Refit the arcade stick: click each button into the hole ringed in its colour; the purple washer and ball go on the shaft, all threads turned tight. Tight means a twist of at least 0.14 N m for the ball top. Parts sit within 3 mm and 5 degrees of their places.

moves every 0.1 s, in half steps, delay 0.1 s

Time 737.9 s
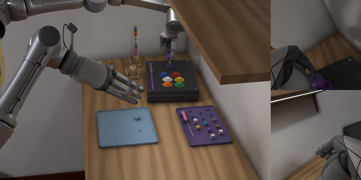C528 R487642522556566550567498426104t509490633i525612635m507613635r489613631e401650450 L534705713500600499526499403019t515474634i516424636m507453580r489456571e456629688

Lt501493499i501506498m500500499r500500499
L496498501500502500500t501488498i501510497m500500496r500500497
L498498501500524500500t501488497i501511497
L498496501500552500500t501488497i501511497m500500496r500500497
L496496501500580498500t501489498m500500497r500500497
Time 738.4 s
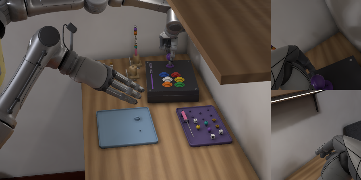C528 R487642522556566550567498426104t509490633i525612635m507613635r489613631e401650450 L534706713500600500521500402017t515472634i516427635m507453577r489456569e456628690

L496496501499600498500t501489498m500500497r500500497
L496496499498610500500t501489498m500500497r500500497e449444580
L498496500498612500500t500489498m500500497r500499497
L498496500499612498500t500490498m500500497r500499497
L496496499499610498500t500490498i502512498m500500497r500499497
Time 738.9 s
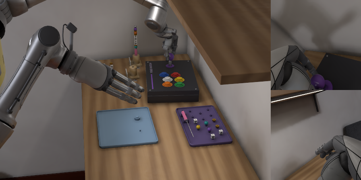C528 R487642522556566550567498426104t509490633i525612635m507613635r489613631e401650450 L534706713499600500439500421016t515472634i516426635m507453572r489456564e444611710

L496496499499596498500t500491498m500499497
L498496501499578498500t500493498i502510498r500499499
L500494502499548498500t500497499i501505499m500500501
L500494502499516498500t500501500i500500499r500500501
L499496498498480500500i499499500
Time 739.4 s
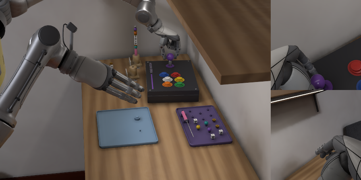C528 R487642522556566550567498426104t509490633i525612635m507613635r489613631e401650450 L533706713499600501401499484017t515472634i517426636m507452569r489455561e431619726

L499498498498450500500i499498500r500501501
L499500498498424500500t500501500e550454434
L498498501500404500500t500502500i500498500
L499496504502392500500t499504500i500496500
L499496504503386503500i500497500
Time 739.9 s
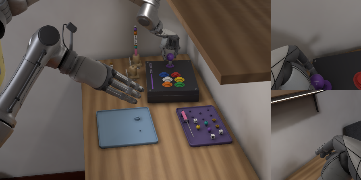C528 R487642522556566550567498426104t509490633i525612635m507613635r489613631e401650450 L533706712500600498419499441020t515474634i516423636m507453570r489455562e439611716

L499498504503386503500i500499500m500501503r500501503
L498500501503388503500t500499500i500502500m500500510r500501509
L496500501501398502500t501495500i501505500
L496500499501416502500i501506500
L494500499502448500500t501495500i500506500
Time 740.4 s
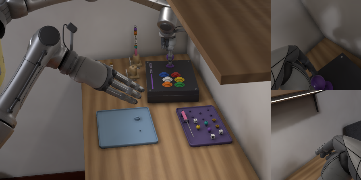C528 R487642522556566550567498426104t509490633i525612635m507613635r489613631e401650450 L534705713500600499504499400021t514475634i516422636m507453578r489457570e453622695

L494500499500478500500t500501500i500506500
L494498501500494500500t500498499i500503499
Lt501493498i501507498m500500499r500500499
Lt501488497i501510497m500500496r500500497
L496498501500520500500t501488497i501511497
